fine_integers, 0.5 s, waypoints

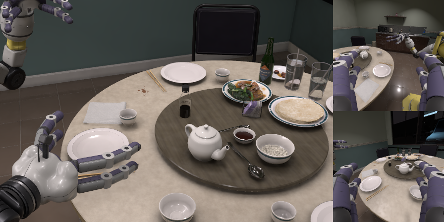R 684 -316 1060, 54 84 -12, 83 -55 -10, 202, tips 29 -117 235, 29 116 235, -29 116 235, -29 -116 235. L 462 376 1157, 36 -92 -15, -93 -37 3, 202, tips 29 117 235, 29 -117 234, -29 -117 234, -29 117 234. Camera 776 -1160 1683, 10 84 -54, 99 -12 0
68402,-31560,105951,-17497,-8470,-14663,20170,2948,-11659,23465,2948,11634,23473,-2948,11634,23473,-2948,-11634,23473,46231,37637,115663,16235,-10660,13611,20170,2948,11687,23452,2948,-11691,23447,-2948,-11691,23447,-2948,11689,23448

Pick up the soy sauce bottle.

68637,-31123,106168,-17806,-7680,-14539,17993,2948,-10219,23400,2948,10187,23418,-2948,10188,23418,-2948,-10186,23419,48258,37422,114667,16372,-10550,13723,17984,2948,10247,23488,2948,-10136,23497,-2948,-10136,23496,-2948,10138,23496
